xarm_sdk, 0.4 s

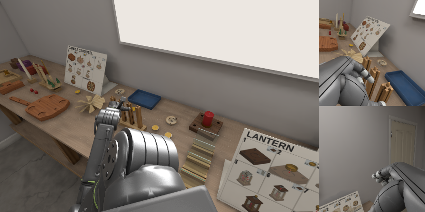R 508 -216 675, 37 69 -62, 92 -19 33, 81, tips 13 -10 103, 18 89 104, 3 89 105, -11 90 102, -24 88 86. L 35 650 193, 61 54 -58, 66 -75 -1, 24, tips 13 -14 104, 13 -64 105, 5 -37 63, -8 -34 56, -18 -33 50. Base. Head 77 40. Camera 71 82 650, 18 75 -64, 97 -23 0
right.set_servo_cartesian([507.7, -216.1, 674.9, 151.8, -45.3, 99.1])
right.set_gripper_position(850)
right.move_thumb(12.6, -10.3, 103.3)
right.move_index(17.8, 89.0, 104.3)
right.move_middle(3.3, 89.5, 105.3)
right.move_ring(-10.5, 89.9, 102.2)
right.move_little(-23.6, 87.9, 85.8)
left.set_servo_cartesian([35.3, 650.0, 192.9, -179.0, -54.7, 40.1])
left.set_gripper_position(250)
left.move_thumb(12.7, -14.1, 104.1)
left.move_index(12.7, -64.3, 105.0)
left.move_middle(5.3, -36.5, 62.7)
left.move_ring(-8.1, -33.9, 55.7)
left.move_little(-18.3, -33.0, 49.8)
base.move(0.0, 0.0, 0.0)
head.move(76.5, 39.9)

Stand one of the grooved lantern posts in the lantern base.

right.set_servo_cartesian([508.0, -215.7, 674.8, 151.9, -45.3, 99.0])
left.set_servo_cartesian([27.9, 660.4, 168.5, -179.1, -54.9, 46.9])
left.set_gripper_position(254)
left.move_thumb(12.8, -13.8, 104.2)
left.move_index(12.8, -64.6, 104.9)
left.move_middle(5.4, -36.4, 62.4)
left.move_ring(-9.0, -33.9, 55.2)
left.move_little(-18.2, -33.0, 49.8)
base.move(-0.1, 0.1, 0.0)
